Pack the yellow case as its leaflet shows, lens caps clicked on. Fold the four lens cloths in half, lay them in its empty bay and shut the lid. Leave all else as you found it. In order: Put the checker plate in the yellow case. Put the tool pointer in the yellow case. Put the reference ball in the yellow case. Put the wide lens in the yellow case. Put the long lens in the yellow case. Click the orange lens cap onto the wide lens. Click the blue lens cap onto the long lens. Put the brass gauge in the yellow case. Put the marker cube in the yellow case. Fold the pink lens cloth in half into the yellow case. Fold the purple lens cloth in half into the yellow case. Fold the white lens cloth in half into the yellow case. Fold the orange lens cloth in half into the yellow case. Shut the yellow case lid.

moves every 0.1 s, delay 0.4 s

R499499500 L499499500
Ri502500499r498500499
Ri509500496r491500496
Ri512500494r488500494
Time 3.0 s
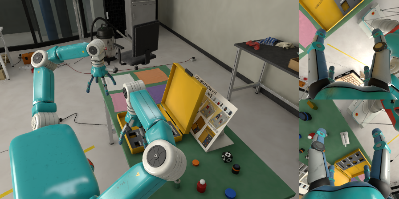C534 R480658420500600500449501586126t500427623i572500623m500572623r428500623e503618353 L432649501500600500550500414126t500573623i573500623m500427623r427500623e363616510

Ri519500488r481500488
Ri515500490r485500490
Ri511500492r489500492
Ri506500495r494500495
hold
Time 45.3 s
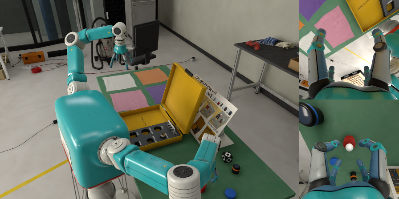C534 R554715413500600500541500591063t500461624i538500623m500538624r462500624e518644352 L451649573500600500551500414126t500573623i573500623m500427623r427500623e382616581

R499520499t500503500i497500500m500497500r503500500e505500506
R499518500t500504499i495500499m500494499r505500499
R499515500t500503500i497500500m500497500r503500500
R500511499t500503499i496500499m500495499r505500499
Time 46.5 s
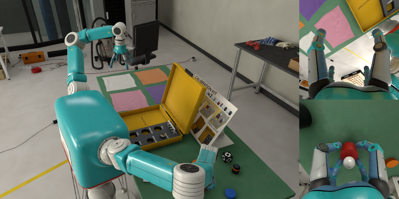C534 R554730413500600500541500591052t500467623i532500623m500532623r468500623e522646355 L451649573500600500551500414126t500573623i573500623m500427623r427500623e382616581

Rt500505500i494500500m500496500r505500500
Rt500505500i494500500m500496500r505500500
Rt500505500i494500500m500496500r505500500
Rt500499500i500500499m500496501r501500500
Rt500502499i495500498m500498499r504500498
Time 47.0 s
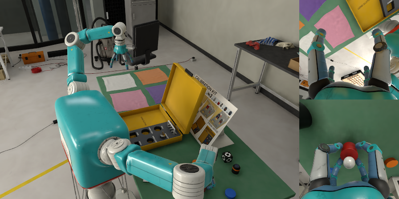C534 R554730413500600500541500591046t500470623i529500623m500530623r470500623e522646355 L451649573500600500551500414126t500573623i573500623m500427623r427500623e382616581

Rt500507497i489500496m500492497r510500496
Rt500512496i483500494m500487495r516500494
Rt500509497i486500495m500489496r513500496
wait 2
R500493500
R500485500
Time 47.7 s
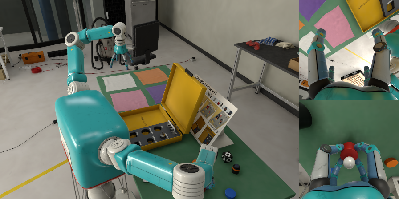C534 R554730413500600500541500591037t500475623i525500623m500526623r475500623e522646355 L451649573500600500551500414126t500573623i573500623m500427623r427500623e382616581

R500476500
R499469500
R499462501t500509496i485500494m500488495r514500494
R498458503t500511496i483500493m500486494r516500493
R493463513i482500493m500485494r517500493
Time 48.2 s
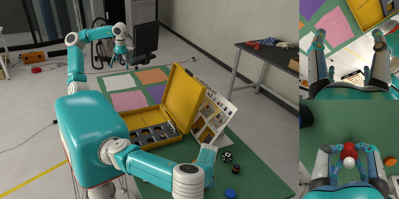C534 R554728413500600500541500591037t500475623i525500623m500526623r475500623e521645354 L451649573500600500551500414126t500573623i573500623m500427623r427500623e382616581

R487473525
R482485535t500512495
R480493539e516487527
R480497539e516486530
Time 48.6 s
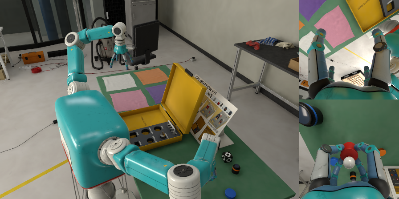C534 R553713413500600500541500591037t500475623i525500623m500525622r475500623e518643352 L451649573500600500551500414126t500573623i573500623m500427623r427500623e382616581

R480497539
R479498539
R479498539
R479497540
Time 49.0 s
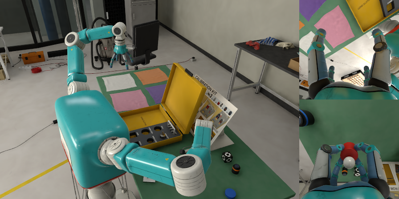C534 R548706425500600500541500591036t500475623i525500623m500525622r475500623e523639360 L451649573500600500551500414126t500573623i573500623m500427623r427500623e382616581

R479497540e510491541
R480497539e506488541
R480497539
R480497539
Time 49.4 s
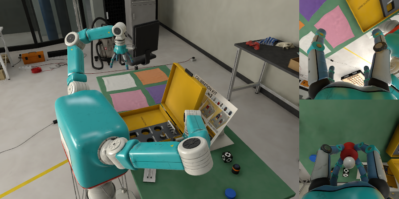C534 R539706444500600500541500591036t500475623i525500623m500525622r475500623e530634374 L451649573500600500551500414126t500573623i573500623m500427623r427500623e382616581

R479498539
R479498539
R479497539
R480497539e493496542
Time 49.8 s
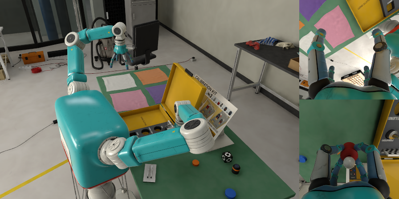C534 R530705461500600500541500591036t500475623i525500623m500525622r475500623e533630392 L451649573500600500551500414126t500573623i573500623m500427623r427500623e382616581

R480497539
R479497539
R480497539
R480497539
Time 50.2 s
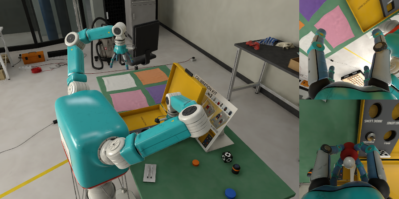C534 R522705478500600500541500591036t500475623i525500623m500525622r475500623e534630411 L451649573500600500551500414126t500573623i573500623m500427623r427500623e382616581

R480499538e484503538
R481506535
R484515529
R490523517
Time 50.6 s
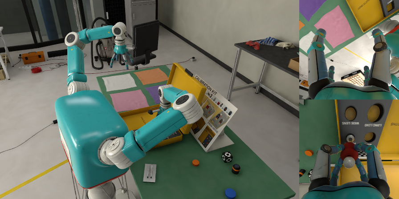C534 R514705496500600500541500591036t500475623i525500623m500525622r475500623e530630429 L451649573500600500551500414126t500573623i573500623m500427623r427500623e382616581

R496525506
R499522500
R499515499
R500507499
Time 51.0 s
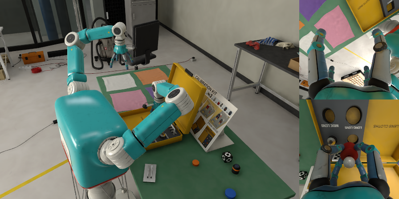C534 R507707509500600500541500591036t500475623i525500623m500525622r475500623e524633444 L451649573500600500551500414126t500573623i573500623m500427623r427500623e382616581

hold
hold
R499497500
R499498500
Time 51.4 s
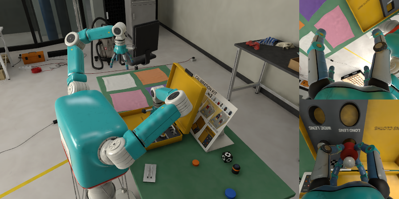C534 R505718513500600500541500591036t500475623i525500623m500525622r475500623e525639448 L451649573500600500551500414126t500573623i573500623m500427623r427500623e382616581

R499500500
R499502499
R499503499
R499503499i482499493m501485494r517499493e498499502
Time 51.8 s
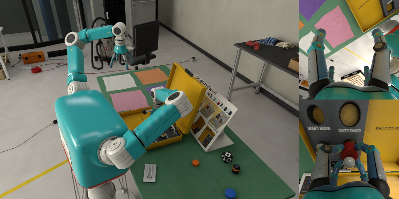C534 R505719513500600500541500591036t500475623i525500623m500525622r475500623e525639448 L451649573500600500551500414126t500573623i573500623m500427623r427500623e382616581

R499504500i482499493m501485494r517499493
R499503500i482499493m501485494r517499493
R499503499i482499493m501485494r517499493
R499503499i482499493m501485494r517499493
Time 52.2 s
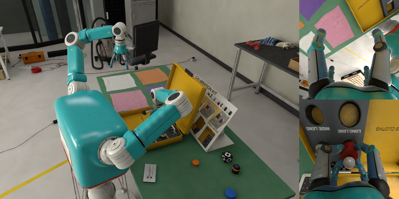C534 R505720513500600500541500591036t500475623i525500623m500525622r475500623e525640448 L451649573500600500551500414126t500573623i573500623m500427623r427500623e382616581

R499503499i482499493m501485494r517499493
R500503500i482499493m501485494r517499493
R499504500i482499493m501485494r517499493
R499504500i482499493m501485494r517499493
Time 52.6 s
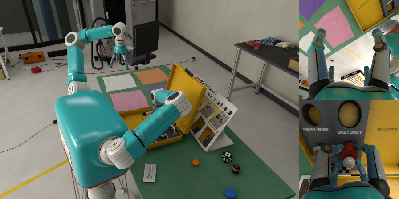C534 R505723513500600500541500591036t500475623i525500623m500525622r475500623e524640449 L451649573500600500551500414126t500573623i573500623m500427623r427500623e382616581

R499503499i482499493m501485494r517499493
R500502499i482499493m501485494r517499493
R499502499i482499493m501485494r517499493
R499501500i482498493m501485494r517498493
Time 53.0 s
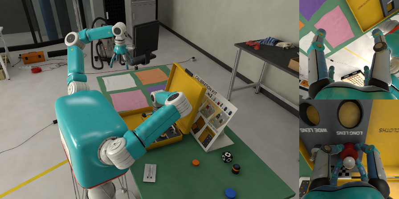C534 R505725513500600500541500591036t500475623i525500623m500525622r475500623e525642449 L451649573500600500551500414126t500573623i573500623m500427623r427500623e382616581

R499501500i482498493m501485494r517498493
Ri482498493m501485494r517498493
R500498500i482498493m501485494r517498493
Ri482498493m501485494r517498493
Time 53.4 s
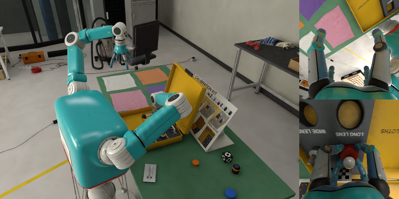C534 R505727512500600500541500591036t500475623i525500623m500525622r475500623e525643450 L451649573500600500551500414126t500573623i573500623m500427623r427500623e382616581

Ri482498493m501485494r517498493
R499498499i482498493m501485494r517498493
Ri482498493m501485494r517498493
Ri482498493m501485494r517498493
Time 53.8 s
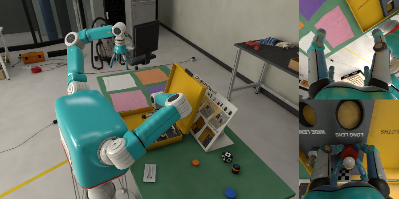C534 R505727513500600500541500591036t500475623i525500623m500525622r475500623e525643450 L451649573500600500551500414126t500573623i573500623m500427623r427500623e382616581

Rt500508497i487499495m501489496r512499495
R500499499t500502499i496500499m500497499r504500499
Rt500499500i501500500m500501500r499500500
Rt500498500i502500500m500502500r498500500
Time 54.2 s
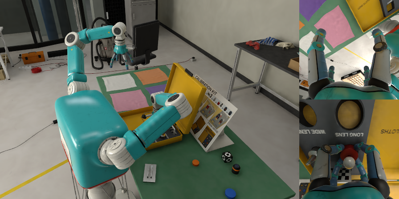C534 R505727513500600500541500591036t500475623i525500623m500525622r475500623e525643450 L451649573500600500551500414126t500573623i573500623m500427623r427500623e382616581

R499499500t500497500i503500500m500503500r497500500
Rt500496500i505500500m500504500r496500500
Rt500495500i508500500m500505500r494500500
Rt500496500i508500500
